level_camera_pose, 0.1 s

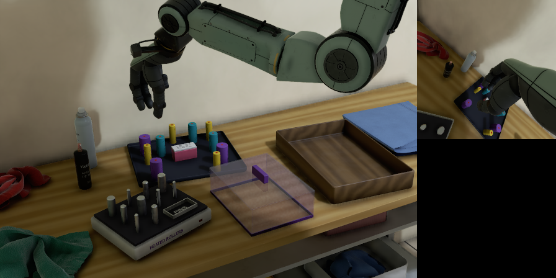R -145 494 1188, 0 100 0, -54 0 84, 40, tips 20 25 148, 30 83 150, 8 85 149, -13 48 79. Base. Camera 691, -1 44 90, 100 3 0
R464623547500600500446500584040t500500500i500500500m500500500r500500500 B500500500

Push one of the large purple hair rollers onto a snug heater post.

R464625547500600500446500584041t500502500i500503500m500502500r500500501
